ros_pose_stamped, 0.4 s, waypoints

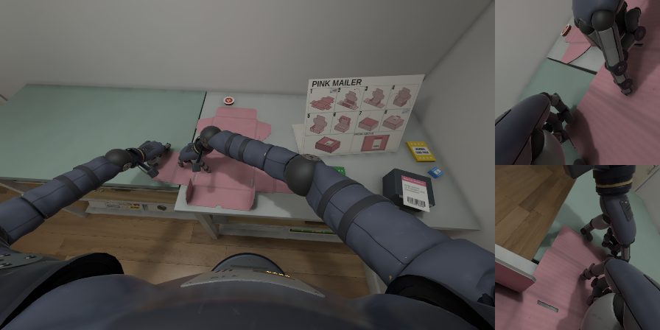R 493 242 815, 0 -1 -100, 17 99 -1, 71, tips 15 -13 123, 15 102 124, 6 44 74, -10 40 66, -21 39 59. L 533 390 799, 18 12 -98, -92 38 -12, 31, tips 10 -16 107, 16 -79 107, 6 -44 74, -10 -40 66, -21 -39 59. Base. Head 4 58. Camera 116 4 1458, 53 3 -85, 6 -100 0
right_pose: {position: {x: 0.4927, y: 0.2419, z: 0.8147}, orientation: {x: -0.085, y: -0.996, z: 0.007, w: 0.001}}
right_gripper: {position: 0.0707}
right_thumb: {thumb_x: 0.0152, thumb_y: -0.0127, thumb_z: 0.1226}
right_index: {index_x: 0.0153, index_y: 0.1023, index_z: 0.1245}
right_middle: {middle_x: 0.0059, middle_y: 0.0436, middle_z: 0.0745}
right_ring: {ring_x: -0.0096, ring_y: 0.0405, ring_z: 0.0660}
right_little: {little_x: -0.0212, little_y: 0.0388, little_z: 0.0594}
left_pose: {position: {x: 0.5331, y: 0.3895, z: 0.7994}, orientation: {x: -0.556, y: 0.824, z: 0.000, w: 0.109}}
left_gripper: {position: 0.0307}
left_thumb: {thumb_x: 0.0103, thumb_y: -0.0156, thumb_z: 0.1069}
left_index: {index_x: 0.0159, index_y: -0.0787, index_z: 0.1074}
left_middle: {middle_x: 0.0062, middle_y: -0.0438, middle_z: 0.0743}
left_ring: {ring_x: -0.0099, ring_y: -0.0402, ring_z: 0.0660}
left_little: {little_x: -0.0214, little_y: -0.0394, little_z: 0.0595}
base: {forward: 0.0000, left: 0.0000, turn_left: 0.000}
head: {pan: 0.063, tilt: 1.011}

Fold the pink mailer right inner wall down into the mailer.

right_pose: {position: {x: 0.4916, y: 0.2361, z: 0.8036}, orientation: {x: -0.084, y: -0.996, z: 0.029, w: 0.005}}
right_gripper: {position: 0.0651}
right_thumb: {thumb_x: 0.0148, thumb_y: -0.0120, thumb_z: 0.1225}
right_index: {index_x: 0.0171, index_y: 0.0924, index_z: 0.1268}
right_middle: {middle_x: 0.0059, middle_y: 0.0436, middle_z: 0.0746}
right_ring: {ring_x: -0.0097, ring_y: 0.0410, ring_z: 0.0652}
right_little: {little_x: -0.0210, little_y: 0.0388, little_z: 0.0595}
left_pose: {position: {x: 0.5334, y: 0.3829, z: 0.8037}, orientation: {x: -0.567, y: 0.817, z: -0.097, w: 0.037}}
left_gripper: {position: 0.0302}
left_thumb: {thumb_x: 0.0211, thumb_y: -0.0155, thumb_z: 0.1070}
left_index: {index_x: 0.0161, index_y: -0.0780, index_z: 0.1075}
left_middle: {middle_x: 0.0062, middle_y: -0.0438, middle_z: 0.0744}
left_ring: {ring_x: -0.0100, ring_y: -0.0402, ring_z: 0.0654}
left_little: {little_x: -0.0210, little_y: -0.0395, little_z: 0.0580}
base: {forward: 0.0003, left: 0.0000, turn_left: 0.000}
head: {pan: 0.060, tilt: 1.009}
